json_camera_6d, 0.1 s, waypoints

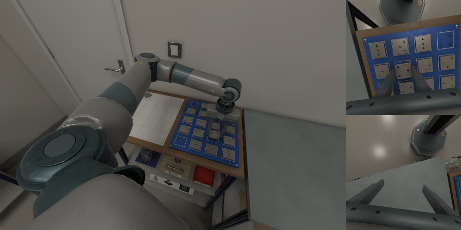R 570 221 239, 0 71 70, -72 -48 49, 128. L 213 93 661, 1 71 70, -95 -22 23, 50. Base. Head 44 44. Camera 578, 0 -71 -70
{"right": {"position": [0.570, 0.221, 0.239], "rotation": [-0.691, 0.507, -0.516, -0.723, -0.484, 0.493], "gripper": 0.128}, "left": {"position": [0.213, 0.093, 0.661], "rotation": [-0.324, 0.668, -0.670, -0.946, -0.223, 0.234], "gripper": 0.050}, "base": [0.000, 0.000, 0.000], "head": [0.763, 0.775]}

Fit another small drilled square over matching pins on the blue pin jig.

{"right": {"position": [0.570, 0.221, 0.239], "rotation": [-0.691, 0.508, -0.515, -0.723, -0.483, 0.493], "gripper": 0.128}, "left": {"position": [0.212, 0.099, 0.669], "rotation": [-0.324, 0.668, -0.670, -0.946, -0.223, 0.234], "gripper": 0.040}, "base": [0.000, 0.000, 0.000], "head": [0.758, 0.774]}
